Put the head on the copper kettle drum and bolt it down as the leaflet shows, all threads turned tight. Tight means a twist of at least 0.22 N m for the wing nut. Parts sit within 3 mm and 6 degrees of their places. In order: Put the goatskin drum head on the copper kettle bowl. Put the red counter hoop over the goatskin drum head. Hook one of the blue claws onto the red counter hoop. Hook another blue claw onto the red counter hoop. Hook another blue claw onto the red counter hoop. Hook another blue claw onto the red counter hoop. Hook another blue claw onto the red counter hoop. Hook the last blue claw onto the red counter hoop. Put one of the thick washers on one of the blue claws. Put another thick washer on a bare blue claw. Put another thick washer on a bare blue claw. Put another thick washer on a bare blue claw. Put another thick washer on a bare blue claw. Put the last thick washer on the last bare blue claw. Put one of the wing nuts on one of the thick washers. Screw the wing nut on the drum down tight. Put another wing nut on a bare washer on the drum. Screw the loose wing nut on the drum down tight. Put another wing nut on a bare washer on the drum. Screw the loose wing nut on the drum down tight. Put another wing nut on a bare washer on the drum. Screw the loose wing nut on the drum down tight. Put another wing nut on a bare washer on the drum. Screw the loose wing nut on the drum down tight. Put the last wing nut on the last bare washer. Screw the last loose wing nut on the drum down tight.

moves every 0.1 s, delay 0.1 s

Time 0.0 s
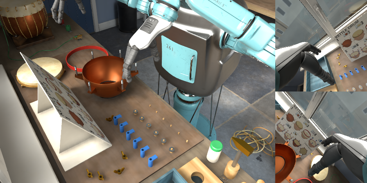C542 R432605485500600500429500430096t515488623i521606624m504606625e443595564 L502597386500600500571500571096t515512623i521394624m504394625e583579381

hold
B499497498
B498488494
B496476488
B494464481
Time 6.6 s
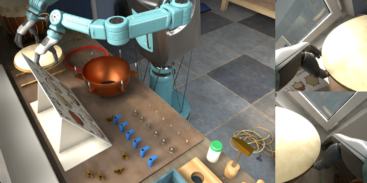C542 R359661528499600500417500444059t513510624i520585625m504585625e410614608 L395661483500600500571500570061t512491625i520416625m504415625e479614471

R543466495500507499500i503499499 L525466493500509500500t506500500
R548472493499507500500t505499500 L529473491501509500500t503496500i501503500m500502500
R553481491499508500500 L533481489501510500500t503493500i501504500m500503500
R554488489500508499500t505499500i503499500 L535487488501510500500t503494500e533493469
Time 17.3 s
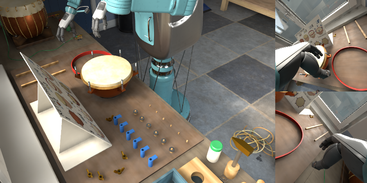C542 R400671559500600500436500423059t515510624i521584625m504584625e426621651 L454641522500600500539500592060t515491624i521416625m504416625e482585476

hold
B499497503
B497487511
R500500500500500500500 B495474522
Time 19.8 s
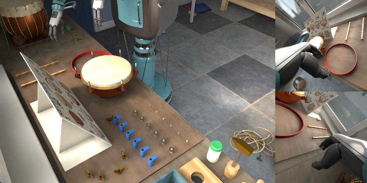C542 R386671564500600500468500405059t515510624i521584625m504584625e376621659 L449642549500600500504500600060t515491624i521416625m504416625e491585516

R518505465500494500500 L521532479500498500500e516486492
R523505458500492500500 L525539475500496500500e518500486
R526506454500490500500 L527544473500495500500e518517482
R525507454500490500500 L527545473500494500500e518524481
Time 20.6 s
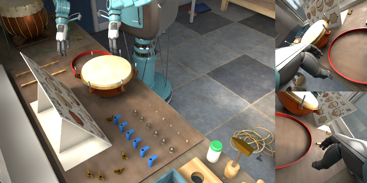C542 R402676532500600501488501401059t515510624i521584625m504584625e382629625 L467673530500600500494500600060t515491624i521416625m504416625e505592505

R505514490 L506518494500499500500
R502508496500499500500 L503510498
hold
R500500500
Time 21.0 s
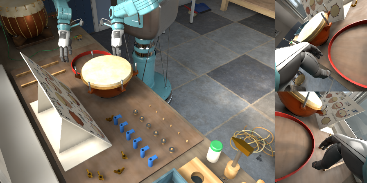C542 R405681527500600500491500400059t515510624i521584625m504584625e384632621 L470681527500600500492500600060t515491624i521416625m504416625e507598504

hold
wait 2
R500508500 L499508499
R499516500 L498517499
R499520500 L498520499
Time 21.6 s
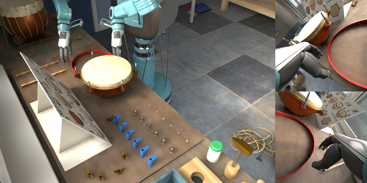C542 R404682527500600500492500400059t515510624i521584625m504584625e385632621 L470682527500600500492500600060t515491624i521416625m504416625e507599504

R500518500 L499518500
R501513501 L500513500e502516500
R502509501 L499509500e504516499
R504505500 L496505500
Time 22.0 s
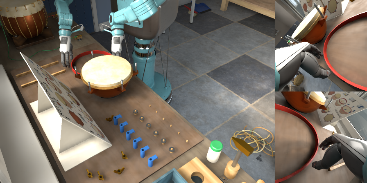C542 R405690527500600500492500400059t515510624i521584625m504584625e386636621 L469690527500600500492500600060t515491624i521416625m504416625e506605504

R507503500 L492502500
R509500500 L490500500
R510499502 L490499501i500499500
R506496507500501500500t502499500 L489496505500501501500t501500501
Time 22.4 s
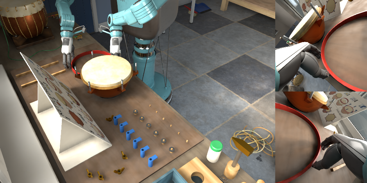C542 R406691527500600500491500400059t513510624i521584625m504584625e387637621 L467691527501600500492500600060t514491624i520416625m504416625e505608505

R502492516499502499500i501500500 L488492511500503501500t503500501i502500500
R496489529499504499500t505499500 L484489518500506501500t505500501i502501500e489505507
R491488538500507499500t506499500i502500500 L479487523500508501500t506500500e487507509
R489484538500508498500t507499501 L477483521500510502500i503502500
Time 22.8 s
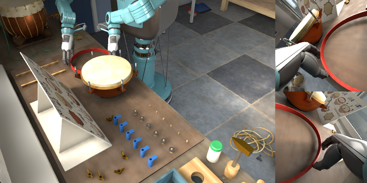C542 R405689534499600500487500401059t511510624i519585625m504584625e384636627 L464689531501600500495500600061t511491624i519415625m504416625e502609507

R490479534500509498500 L477478516500511502500t507500500
R493475527500509499500t508499501i503499501e489486523 L479473508500511501500t508500500
R495471520500510499500t509500500 L480470501500511501500i504502500
R499469513500510499500i504499500 L482469495500512502500t509500501
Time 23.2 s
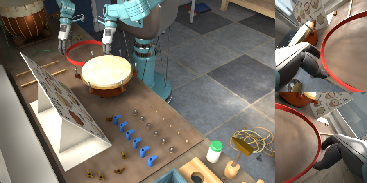C542 R398681549499600500473500404060t512509625i519585625m504584625e380632641 L457681537501600500509500600060t512491624i519415625m504416625e498606509

R502469508500510499500t505502500i503498500m500499500 L485468490500512502500i504502501
R506469504500509499500t504506500i502496500m500498500 L488468486500512502500t509500501i504503501e514472493
R508470501499509499500t504507500i501495500 L489469485500512501500t510499500i504503501
R511471499499509499500t504505500i501496500 L491470483500511501500t504498500i502502500m500501500
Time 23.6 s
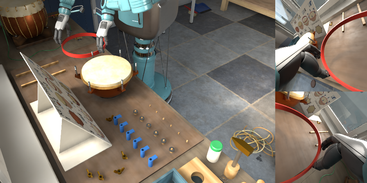C542 R396669554499600501458500409059t511510624i520585625m504583625e377628643 L452670533501600500525500597061t513491625i520415626m504416625e502596506

R514471497500510499500t505503500i502496500 L494470482500511502500t502493500i501505500m500502500
R518472496500509499500t505501501i503497500m500501500 L498471481501512502500t502488499i500508499m500504499
R521473495499509499500e504491472 L501472481501512501500
R525475494499509499500t505500500e506491468 L505474481500512501500t504491500i501507500m500501500
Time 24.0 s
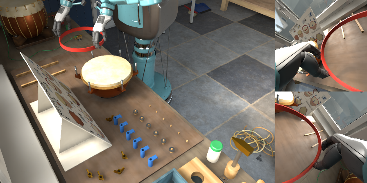C542 R399658553499600501444500417058t510511624i518585625m504582625e377625636 L451658525501600500539500592058t512489624i519415626m504418625e513588502

R530478494500509499500i503498500m500501500e509492464 L509477482500512501500t504496500i502504500m500499500
R535482494500509499500e510487461 L514482482500512501500t504498500i502503500m500498500
R539485493499509499500e511480459 L516485481500512501500t505500500m500498500
R540490489499509500500e515476456 L518490478500512502500t505501500i503503500
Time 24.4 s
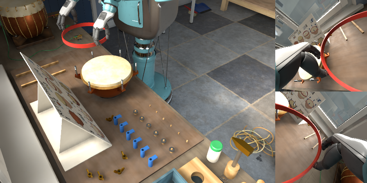C542 R409650552500600501432500427059t510510624i518586625m504583625e380621623 L456650516501600500553499585055t510487624i518415625m504418625e528583499

R538494484500509500500e518476456 L516493475500512502500i503502500
R526498478500508499500t505500501e518478464 L505497471500511501500t505501500m500499500
R511500474499507499500e514481475 L492500469500510501500i503501500
R500500476499505499500e508482485 L484501474500508501500
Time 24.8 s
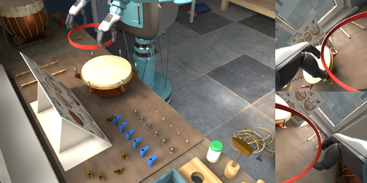C542 R422648546499600501422500437059t510510624i518586625m504584625e385612607 L463648504501600500564500576057t510488624i518416625m504417625e546585497

R496500481499503499500e504484492 L483500483500506501500t505501501
R498499488t505501500e502489496 L488499493
Rt505502500i503497500 L493498501
hold
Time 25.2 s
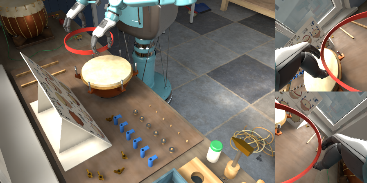C542 R419649539499600501418500443059t510510624i519586625m504584625e387606603 L458649494501600500570500572058t510488624i518416625m504417625e545586497

Lt505501500
Rt505501500
Rt505500500i503498500 B501504499
B503513497
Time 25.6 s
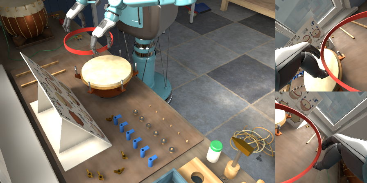C542 R419649539499600501418500443059t510510624i519586625m504584625e387606603 L457649494501600499569500572058t510489624i518416625m504417625e545586497

B506525494
B509537491
B512548489
B514555488
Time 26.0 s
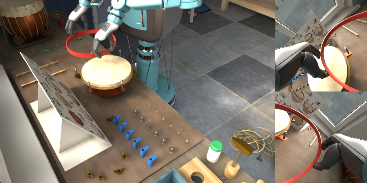C542 R425649531499600501417500444059t510510624i519586625m504584625e393606597 L462649485501600499571500570058t510489624i518416625m504417625e549586488

B515558487
B514559486
B514557487
B513551488
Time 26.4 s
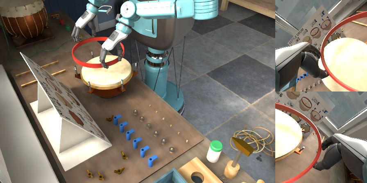C542 R437649513499600501415500448059t510510624i519586625m504584625e407606581 L472649465501600499574500567058t510489624i518416625m504417625e559586465

B511542490
B508531492
B504519495
hold
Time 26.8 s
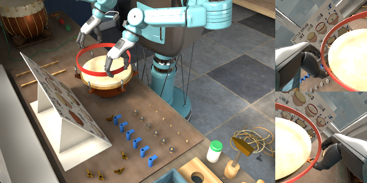C542 R445649500499600501413500450059t510510624i519586625m504584625e417606568 L478649452501600500576500565058t510489624i518416625m504417625e565586448

hold
hold
hold
hold
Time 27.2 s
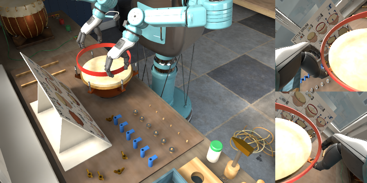C542 R444649500499600501413500450059t510510624i519586625m504584625e418606567 L478649452501600499576500565058t510489624i518416625m504417625e566586446

hold
hold
R505502496500499499500 L499502504501502500500
R507506494500499498500e503497495 L500507503
R507511494e502494496 L500512503502501500500
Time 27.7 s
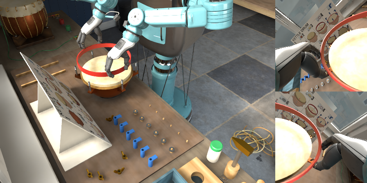C542 R445649500500600501413500450059t510510624i519585625m504584625e419606567 L479649452501600499576499565058t510489624i518416625m504417625e566586446

R506513495e502498497 L499514504
R505515496 L498515505
R504516497 L498516505
R504514497 L497514505500502501500
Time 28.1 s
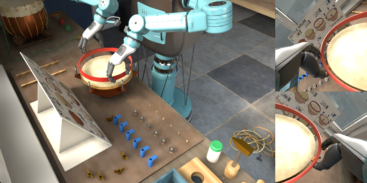C542 R446655499501600502413501451059t510510624i519585625m504584625e419606566 L480655451502600501576498565058t510489624i519416625m504417625e566589446

R504512497 L497512505
R504508497 L497508505
R504505496 L497506505
hold
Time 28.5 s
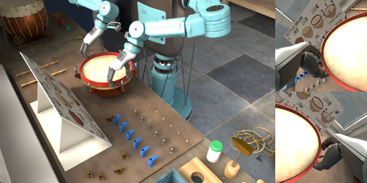C542 R446661499501600502413501450059t510510624i519585625m504584625e419610566 L480661451502600500576498565058t510489624i519416625m504417625e565593445

hold
R503498497
hold
hold
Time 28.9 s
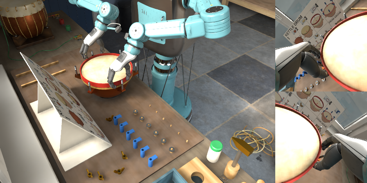C542 R446662499501600502413501451059t510510624i519585625m504584625e419610566 L480662451502600500576498565058t510489624i519416625m504417625e565593445

R503498496 L496498505
R502498496 L495498505
hold
L496498505
L497498505
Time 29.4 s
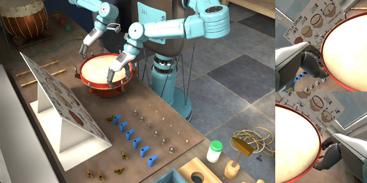C542 R445663499501600502413501451059t510510624i519585625m504584625e419610566 L479662451502600500576498565058t510489624i519416625m504417625e565593445

R505498497 L498499506
R505500497 L498500506
R504501497 L498501505
R501500501 L500500501
R499499505 L503499497
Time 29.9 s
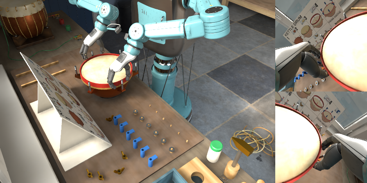C542 R446663499501600501413501451059t510510624i519585625m504584625e419611566 L480663451502600500576498565058t510489624i519416625m504417625e565593445

R497498507 L505498496
R496495506 L505496495i501500500
R497487504t501499500m500501500 L503492496t501501500m500499500
R498477501500499500500e497484502 L501488498
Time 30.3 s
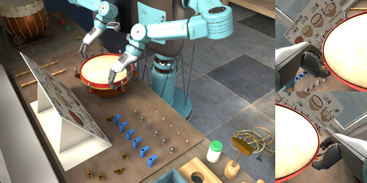C542 R445662502501600501414501450058t515510624i521584625m504584625e418611569 L481662449501600501577498564058t515490624i521416625m504417625e568594445

R497464502500495500500e495477505 L500483500
R494456506500491500500e491474514 L500480500e502487502
R484454515500485500500 L501478496
R474456524500479500500 L501477489500501500500
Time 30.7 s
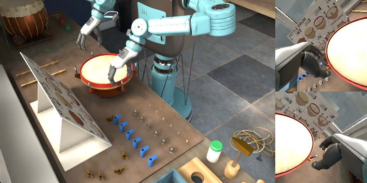C542 R443648503501600500417501444059t515509624i521584625m504584625e415602572 L482656449501600501577499564059t515490624i521416625m504416625e569590446

R465466531500474500500 L501485478500502500500
R460476535500472500500 L500494469500502500500
R458484538500471500500 L499503465500503500500
R457488539500471500500 L498507466499503501500
